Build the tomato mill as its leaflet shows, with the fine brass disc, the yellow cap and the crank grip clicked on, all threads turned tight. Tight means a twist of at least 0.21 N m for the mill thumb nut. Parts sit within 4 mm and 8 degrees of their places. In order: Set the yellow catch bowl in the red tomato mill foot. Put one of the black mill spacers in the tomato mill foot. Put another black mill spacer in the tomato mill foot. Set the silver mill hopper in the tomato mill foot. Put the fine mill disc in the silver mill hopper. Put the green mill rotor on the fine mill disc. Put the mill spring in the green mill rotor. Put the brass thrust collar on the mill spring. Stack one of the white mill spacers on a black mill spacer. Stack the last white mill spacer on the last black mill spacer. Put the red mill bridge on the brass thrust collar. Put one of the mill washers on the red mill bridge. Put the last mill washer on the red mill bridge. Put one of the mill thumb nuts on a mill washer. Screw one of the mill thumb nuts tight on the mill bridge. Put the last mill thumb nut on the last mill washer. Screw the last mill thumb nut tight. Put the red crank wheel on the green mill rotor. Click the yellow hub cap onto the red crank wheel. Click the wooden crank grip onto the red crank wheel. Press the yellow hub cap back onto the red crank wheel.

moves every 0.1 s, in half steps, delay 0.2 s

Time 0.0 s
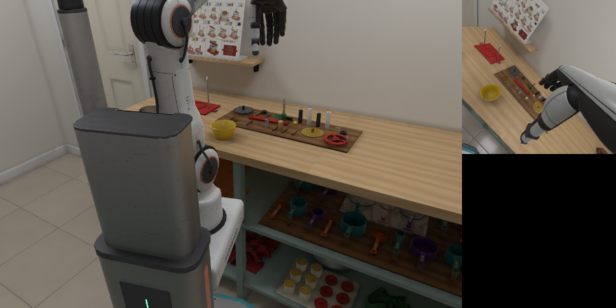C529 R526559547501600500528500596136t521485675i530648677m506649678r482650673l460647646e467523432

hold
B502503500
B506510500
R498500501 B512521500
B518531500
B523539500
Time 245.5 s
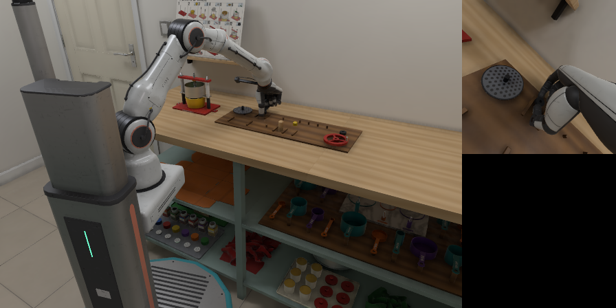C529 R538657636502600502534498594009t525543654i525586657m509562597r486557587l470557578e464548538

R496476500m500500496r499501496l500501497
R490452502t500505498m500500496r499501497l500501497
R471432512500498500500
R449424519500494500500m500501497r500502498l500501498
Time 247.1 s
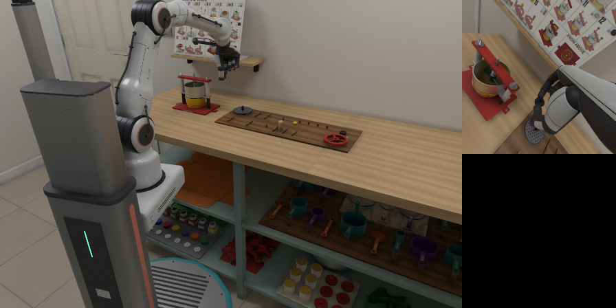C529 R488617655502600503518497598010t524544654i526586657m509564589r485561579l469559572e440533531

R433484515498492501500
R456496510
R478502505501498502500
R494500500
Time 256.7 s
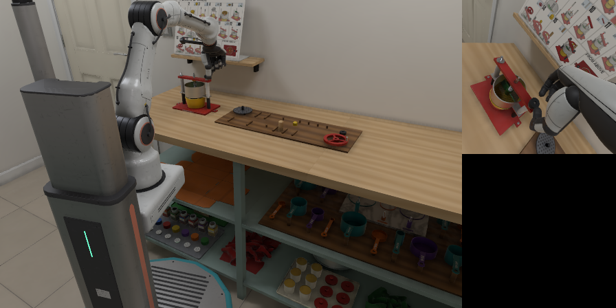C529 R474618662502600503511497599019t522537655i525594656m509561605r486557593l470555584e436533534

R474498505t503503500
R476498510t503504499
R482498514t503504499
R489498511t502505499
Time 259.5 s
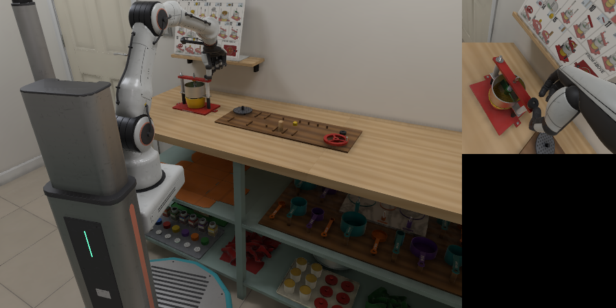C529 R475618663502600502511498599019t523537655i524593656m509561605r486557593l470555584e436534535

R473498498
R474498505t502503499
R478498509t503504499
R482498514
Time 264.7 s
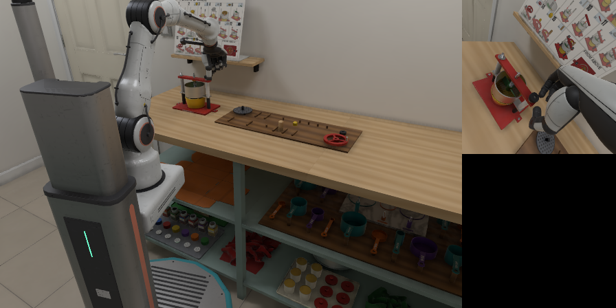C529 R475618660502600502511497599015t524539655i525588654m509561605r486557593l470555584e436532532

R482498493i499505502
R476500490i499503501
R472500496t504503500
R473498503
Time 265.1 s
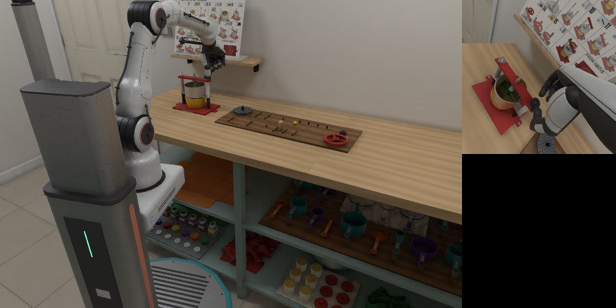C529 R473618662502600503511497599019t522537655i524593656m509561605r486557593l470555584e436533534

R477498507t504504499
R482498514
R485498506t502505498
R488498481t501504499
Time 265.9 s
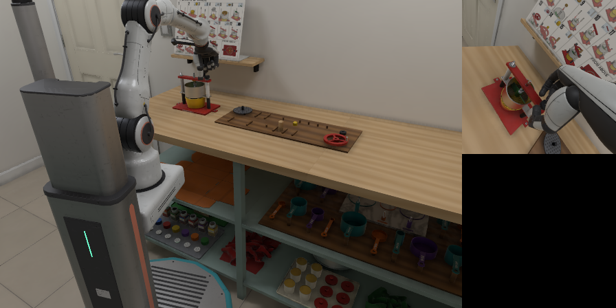C529 R466618658502600503511497599015t526541654i524594656m509561605r486557593l470555584e432531530

R519500503i500499500
R526500504
R530500498i500499500
R527500491i500497499
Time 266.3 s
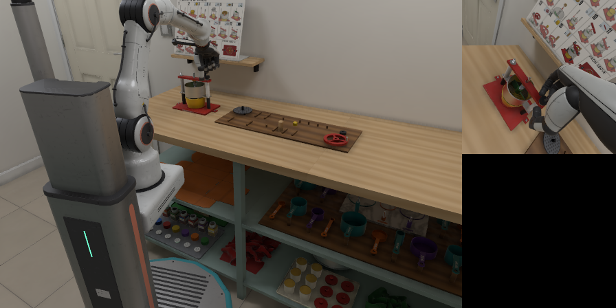C529 R467618657502600503510497599019t524539655i524596657m509561605r486557593l470555584e432530528

R524498485
R520498481
R517500489i501493498
R514500513i501492498
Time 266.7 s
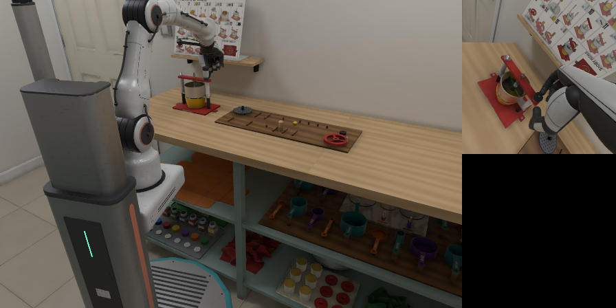C529 R473618656502600503511497599021t524538655i523599658m509561605r486557593l470555584e434530529

R510500535i501492498
R503500542i500497499
R494500531i500502500
R488498507
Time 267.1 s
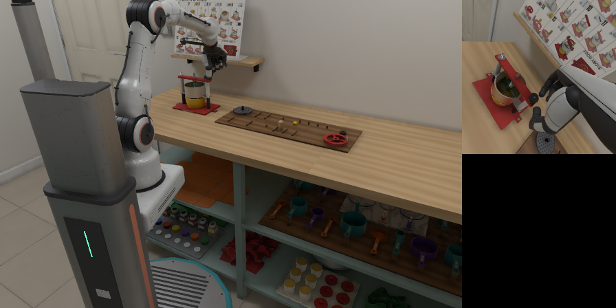C529 R475618660502600502511497599017t524538655i525591656m509561605r486557593l470555584e436532532

R484496492
R476498490t502503500
R474498496t503503499
R475498502
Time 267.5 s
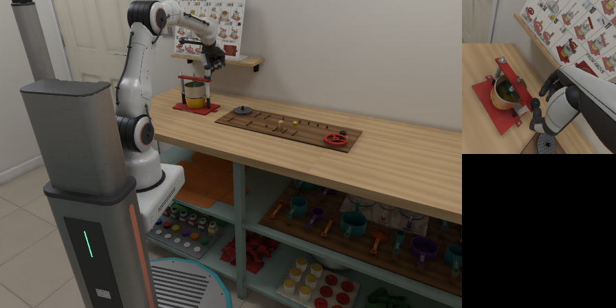C529 R473618662502600503511497599019t522537655i524594656m509561605r486557593l470555584e436533534

R475498508t503504499
R480498515
R485498506t502505499
R488498481t501504499
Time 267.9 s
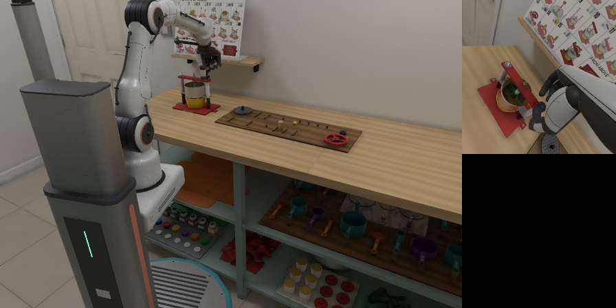C529 R468618663502600503511497599019t525537655i524594656m509561605r486557593l470555584e434532533

R492496460t500503499
R499496452t499499500
R507498465t499498501
R512498488t499497501
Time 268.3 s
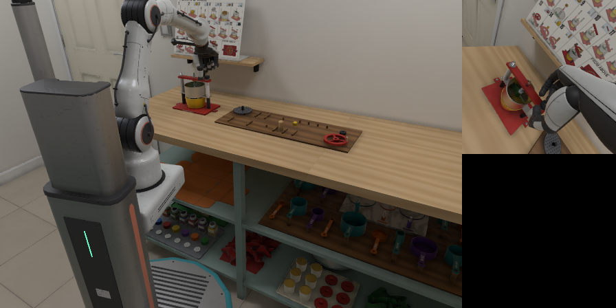C529 R466618659502600503511497599015t526542654i524594656m509561605r486557593l470555584e432531530

R519500503i500499500
R525500503t499499500i499499500
R527498497
R527498493i499497500
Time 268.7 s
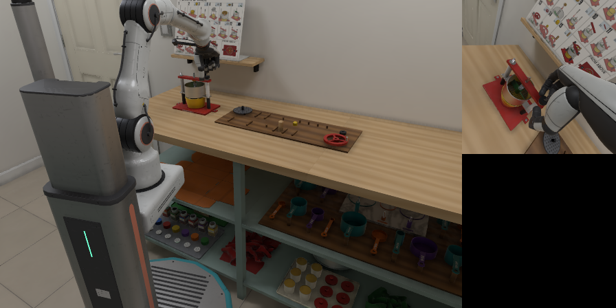C529 R467618657502600503510497599019t525539655i525596656m509561605r486557593l470555584e432530528

R525500487
R518500481i500494499
R515500489i501493498
R515500511i501492497
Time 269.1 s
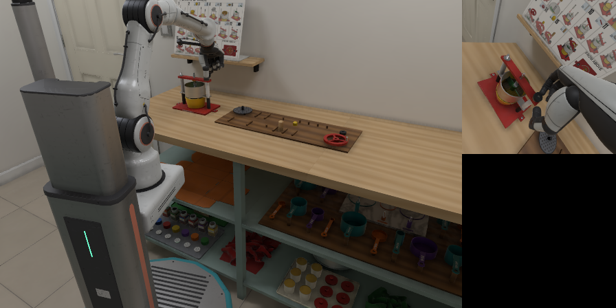C529 R473618656502600503511497599020t524538655i523599658m509561605r486557593l470555584e434530529

R511500532i501492497
R503500542i500498499
R494500533i500502501
R487498510
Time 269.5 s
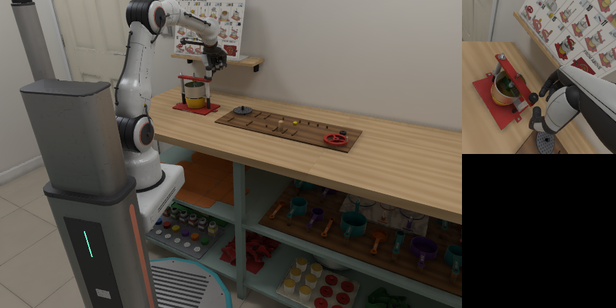C529 R475618660502600503511497599016t524538655i525591655m509561605r486557593l470555584e436532532

R482496493i500503501
R476498490t502503499
R474498496t503503499
R475498502
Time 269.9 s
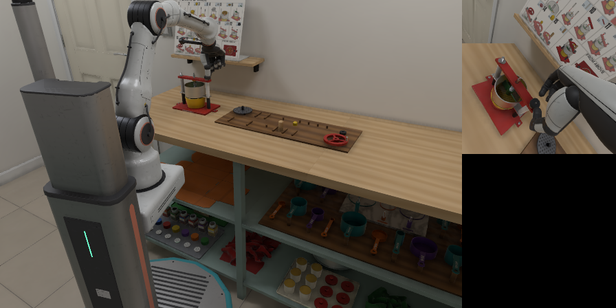C529 R473618662502600503511497599020t522537655i525594657m509561605r486557593l470555584e436533534

R475498508t503504500
R480498515
R488498514t502505499
R494498507
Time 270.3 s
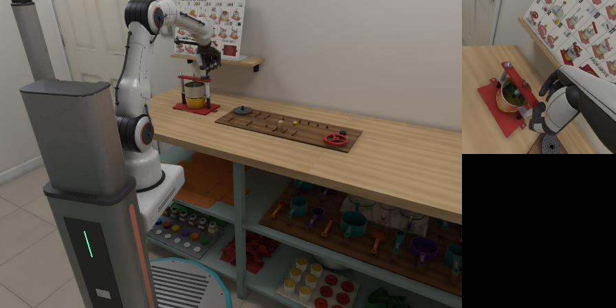C529 R468618663502600503511497599020t524537655i525595657m509561605r486557593l470555584e434532533

hold
hold
R498496479t499503499
R494496461t499502499
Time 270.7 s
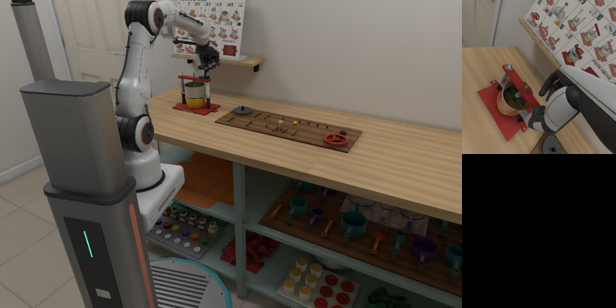C529 R466618664502600503511497599017t526540655i525595657m509561605r486557593l470555584e434533535

R495496452t499500500
R501498456t499497501
R509500479
R515500500
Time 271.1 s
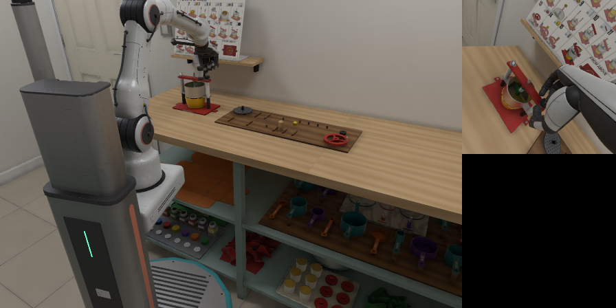C529 R466618657502600503511496599015t525541654i525595657m509561605r486557593l470555584e432530529

R524500505i499498499
R529500503
R528500495i499497499
R523500488
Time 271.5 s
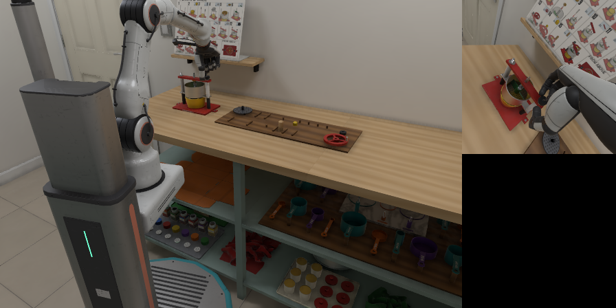C529 R468618657502600503510497599019t524539655i524597657m509561605r486557593l470555584e432530528

R521498483i500495499
R519500483i500494499
R516500502i501492498
R513502525
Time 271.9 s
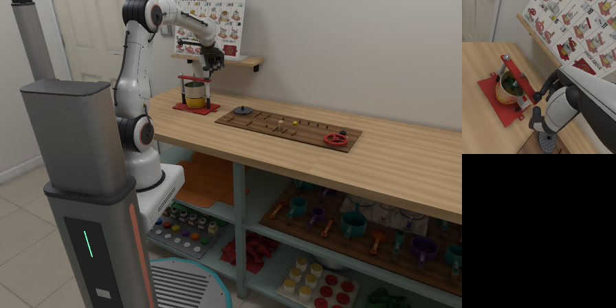C529 R473618655502600503511497599020t524539655i523599657m509561605r486557593l470555584e434530528

R506502541i501494498
R499500539i500501500
R490498517i500503501
R483496496
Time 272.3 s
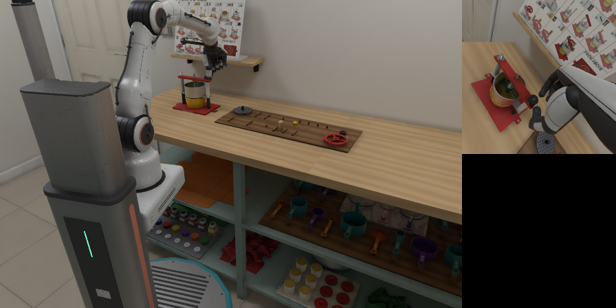C529 R475618661502600502511498599016t524539655i525591655m509561605r486557593l470555584e436533533

R478496490
R474498494t503502499
R472498501t504503499
R473498507
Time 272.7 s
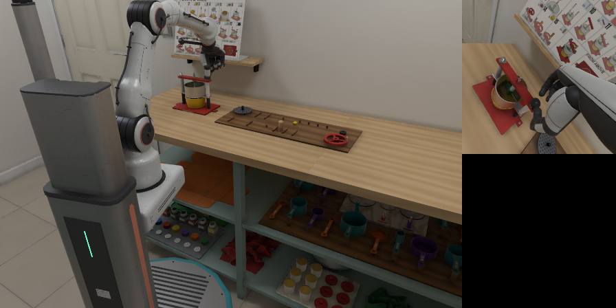C529 R473618661502600503511497599019t521537655i525594656m509561605r486557593l470555584e435533533

R479498511
R483498516t503505499
R491498510t501505499
hold
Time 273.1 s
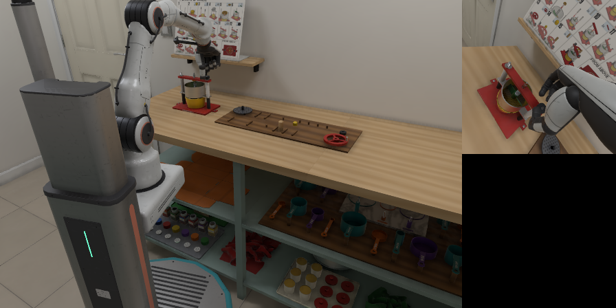C529 R467618663502600503511497599019t525538655i525594656m509561605r486557593l470555584e434533534

Rt499503499
hold
R500498496t498501499
R498498479
R495498463t498500500
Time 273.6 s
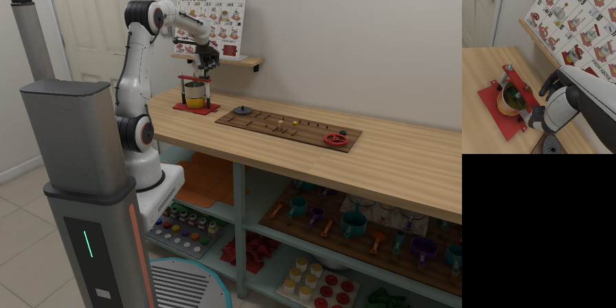C529 R466618664502600503511497599016t526541654i525594656m509561605r486557593l470555584e433533535

R496496454t499498501
R501498456
R510498476t500498501
R515500500
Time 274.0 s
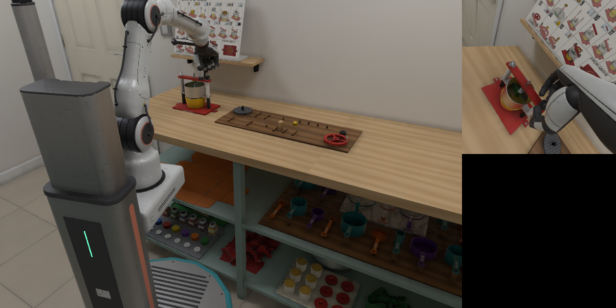C529 R466618658502600503511496599015t524541654i525594656m509561605r486557593l470555584e432530529

R522502506i499498499
R527500502
R528498495i499498499
R528498488
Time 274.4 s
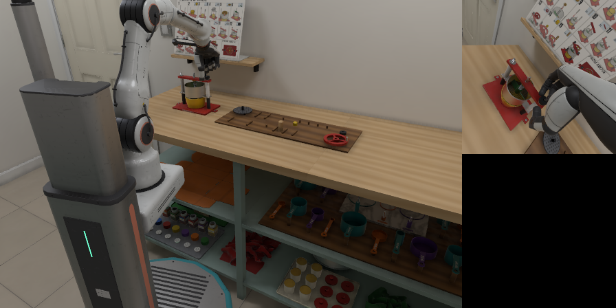C529 R467618657502600503510497599018t524539655i525596657m509561605r486557593l470555584e432530528

R525498483i500495499
R525500483
R522502500i500491498
R515502524
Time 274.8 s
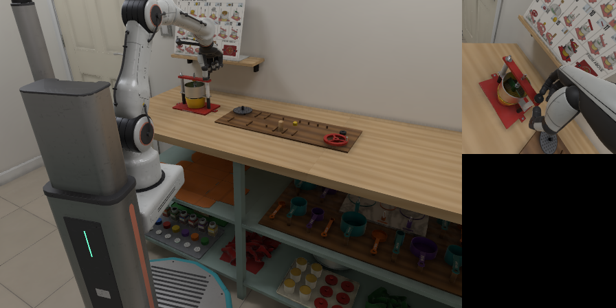C529 R472618656502600503510497599020t524539655i524600657m509561605r486557593l470555584e434530528

R508502540i500494498
R497500540i499500500
R488498518i500502501
R483496496i499503501
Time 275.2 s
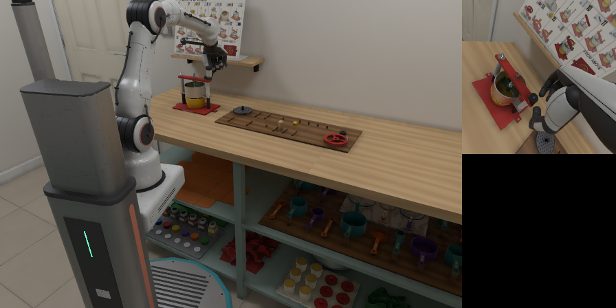C529 R476618660502600502511497599016t524539655i525591656m509561605r486557593l470555584e436533533

R478498490t502503499
R474498494i500501500
R474498500t503503499
R474498506
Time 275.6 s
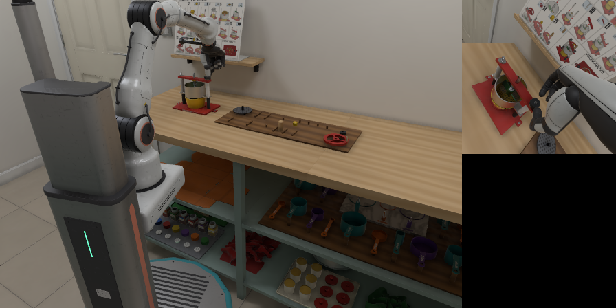C529 R473618661502600503511497599019t522537655i524594657m509561605r486557593l470555584e435533533

R478498514t504505499
R485498515
R490498508
Rt500504499
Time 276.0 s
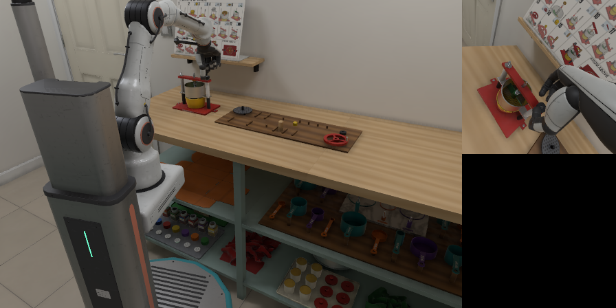C529 R468618663502600503511497599019t525537655i524594656m509561605r486557593l470555584e434533534

Rt499501499
Rt498499500
Rt498498501
Rt498497501
R497498488
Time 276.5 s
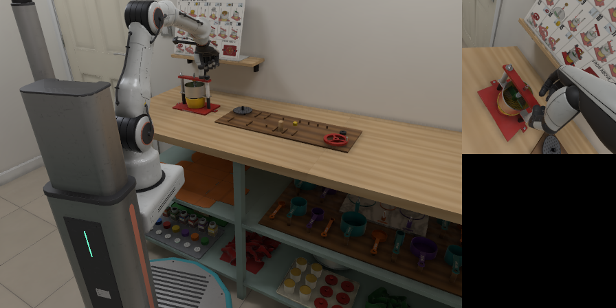C529 R466618664502600503511497599016t526541654i524594656m509561605r486557593l470555584e433533535

R492498471t498497500
R501496467t499499500
R526496478
R533500490t500501500
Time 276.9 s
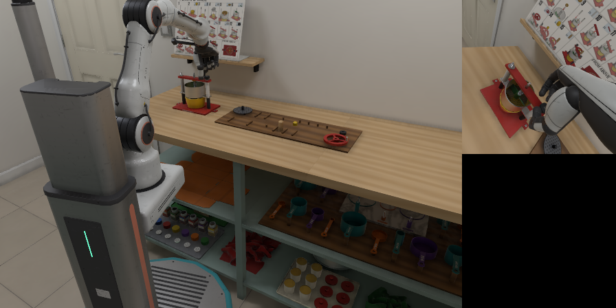C529 R465618661502600503511497599018t524538655i524594656m509561605r486557593l470555584e433532532

R520502496
hold
hold
hold
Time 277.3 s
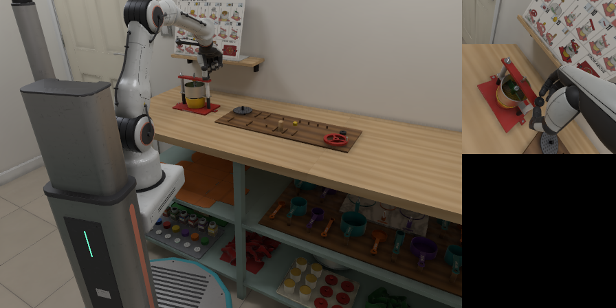C529 R470618659502600503511497599018t524539655i524594656m509561605r486557593l470555584e434531531

R502500499
R504500498500502500500
R504500498
hold
hold
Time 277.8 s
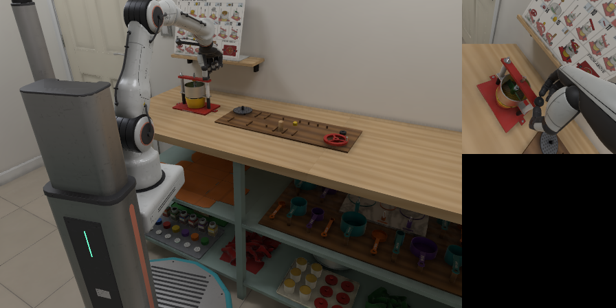C529 R471618659502600503511497599018t524539655i524594656m509561605r486557593l470555584e434531531

Rt500503500i500497500
Rt500505500i500495500
hold
Ri501495500
Rt500502500i500498500
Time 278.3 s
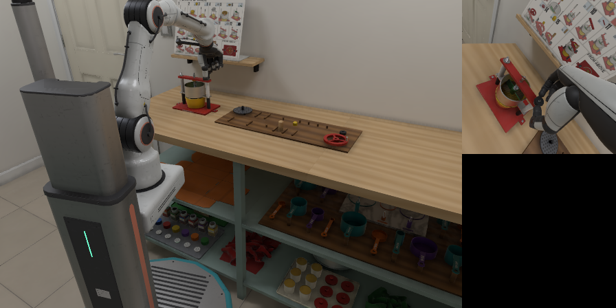C529 R471618659502600503512497599013t524542655i524591657m509561605r486557593l470555584e434531531

Rt501500499i501497499
Rt501506497i501491496m500500497r500501497l500501497
Rt502513494i503485492m500499495r500500496l501501496
R499498498500502500500t502515494i503484492r500500496
R500496496500516500500t502516494i503483492m500500495r500500496l501501496
R500496496500530500500m500500495r500500496
R500496496500536500500r500501496l501501497
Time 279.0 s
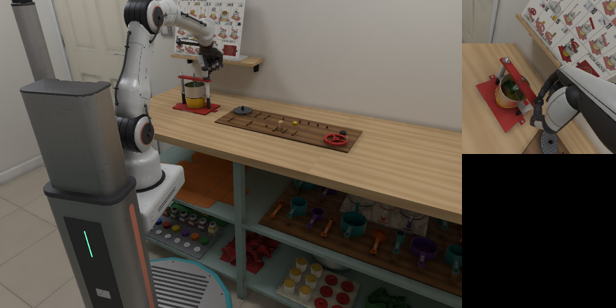C529 R471619659502600503512497599008t524545653i525587656m509561601r486557590l470556581e434532531

R500498496500538500500m500500496r500501496l500501497
R500498496500538500500m500500496r500501496l500501497
R500498496499538498500
R502498495499534498500t505516493m500501496r499501496l500501497
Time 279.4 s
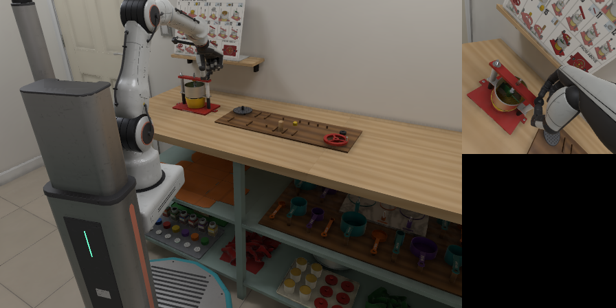C529 R471618659502600502536497593008t522545654i525587656m509561596r486558585l470558577e431531530

R500496496499532498500
R503496497499530498500
R499496498499528498500m500502498r500502499
R499496498499528498500
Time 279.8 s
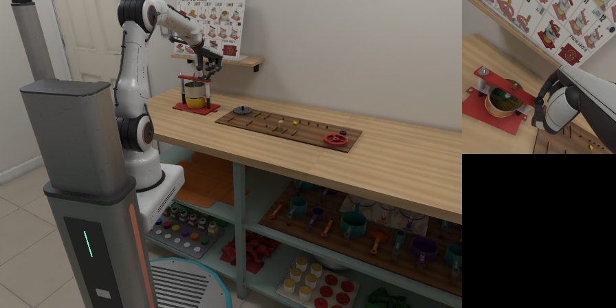C529 R471618659502600502558497581008t522545654i525587656m509562591r486559581l469559573e429531531

R499498498500530500500
R498498496500530500500
R498498496499528498500
R499498498497528499500
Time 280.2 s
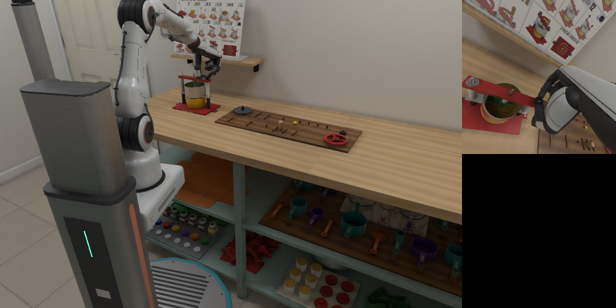C529 R471618659503600502574497568008t521545654i525586656m509564589r486560580l469559573e428532534

R499498498498530501500
R498498496500530500500t508516493r499501499
R498498496499528498500
R498498496497520499500
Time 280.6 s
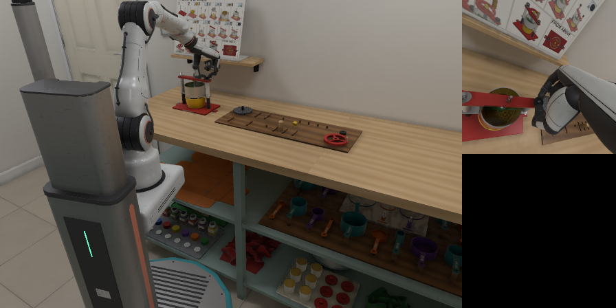C529 R471618659503600501586497551008t520545654i525586656m509564589r486560580l469559573e427534538

R498498496498514501500
R498498496500512500500
R499498498500510500500
R499498498500510500500
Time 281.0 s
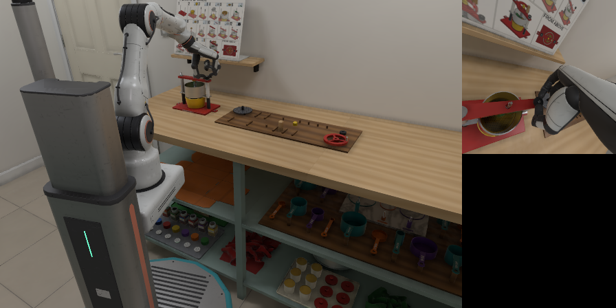C529 R471618659503600500593497538008t521545654i525586656m509564589r485561580l469559573e426536541

R499498498500512500500
R499498498498512501500
R499498498498510501500
R499498498500510500500
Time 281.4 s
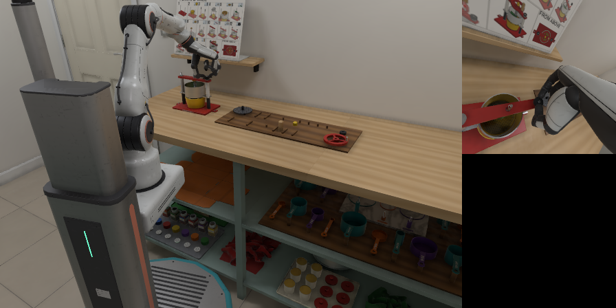C529 R471618659503600500595497531008t521545654i525586656m509564589r485561580l469559573e426537543

R498498496500512500500t509516493
R498498496500512500500
R499498498500510500500
R499498498500508500500
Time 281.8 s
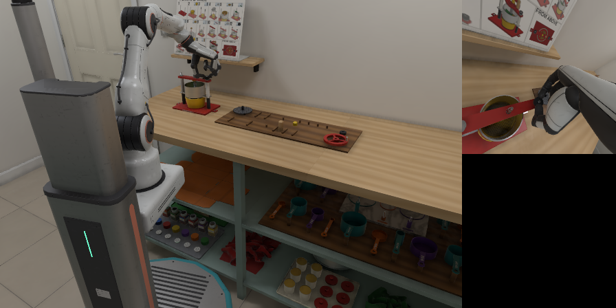C529 R471618659503600500597497525008t521546654i525586656m509564589r485561580l469559573e426538545

hold
R501498497500498500500
hold
hold
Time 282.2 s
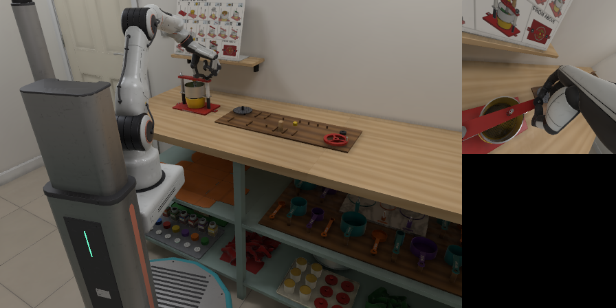C529 R471618659503600500598497520008t521545654i525586656m509564589r485561580l469559573e425539546

hold
R499498498
Rt506511496i501490496
Rt501503499i500497499
Rt500499500i500501500
Rt500498500i500501500
Rt501498500i500502500
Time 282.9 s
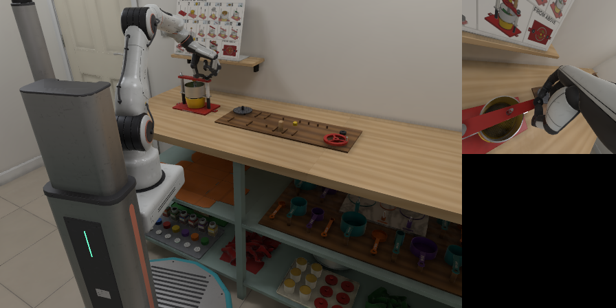C529 R471618659503600500597497522009t521545654i525587656m509564589r485561580l469559573e426539546

R501498497500502500500t501497500i500502500
Rt501493500i499507499m500499504r500499502l500499502
R501498497t502494500i499508499m500498509r501495505l500498505
Rt502497501i499505500m500497511r500497508l500498504
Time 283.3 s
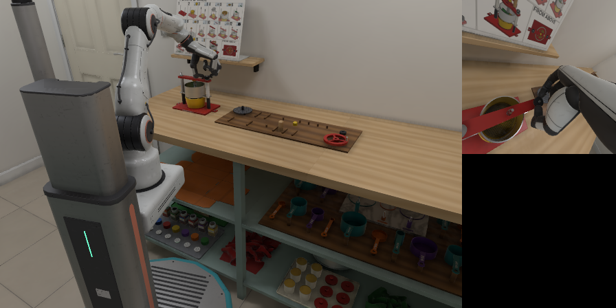C529 R471618659503600499598497521013t521542654i525589657m509564589r485561580l469559573e425539546

Rm500499510r500499505l501498507
Rm499500507r500500504l501500505
Rm499501505r500500503
Rr500500503l501500502
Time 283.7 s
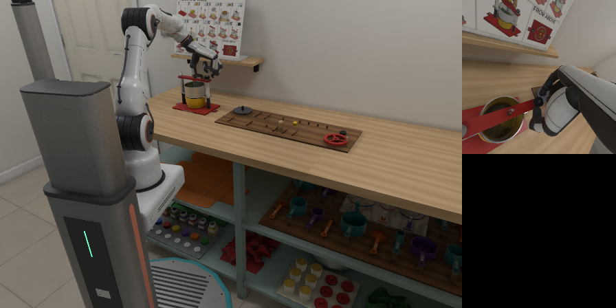C529 R471618659503600499598497521020t523538655i524596656m509561601r486558587l469556579e425539546

Rr500500503l500500502
R501492497r500500503
R501476497r500500503l500499502
R508464492r500500503
R524464479l501499501
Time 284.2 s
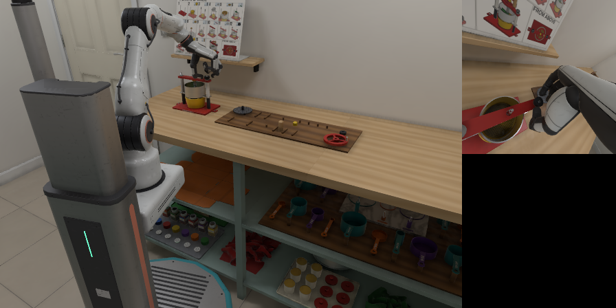C529 R471617659503600499598497521020t523538655i524596656m508562605r486557591l469557583e425539546

R546476465500502500500r500500501
R569486452500504500500
R585496445500504500500
R593504441500504500500
